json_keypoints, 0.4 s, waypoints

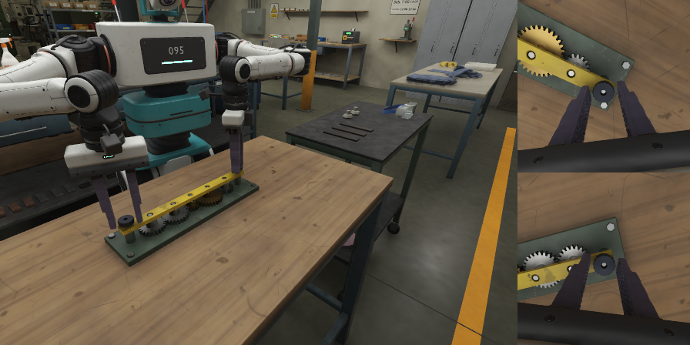R 467 -310 76, 0 0 -100, -26 -97 0, 39. L 420 17 77, 0 1 -100, -68 73 0, 39. Base. Camera 1001 -416 443, -66 58 -48, 66 76 2
{"right": {"points": [467.5, -310.1, 195.8, 475.0, -281.1, 75.9, 459.8, -338.1, 75.7]}, "left": {"points": [419.4, 16.0, 196.9, 399.4, 38.3, 77.0, 439.7, -4.8, 76.8]}, "base": [0.0, 0.0, 0.000]}

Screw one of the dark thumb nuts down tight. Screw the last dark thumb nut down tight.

{"right": {"points": [466.8, -310.1, 196.1, 449.3, -286.1, 76.2, 484.0, -333.9, 76.1]}, "left": {"points": [418.9, 16.0, 196.9, 389.9, 14.8, 76.7, 448.9, 19.0, 77.0]}}
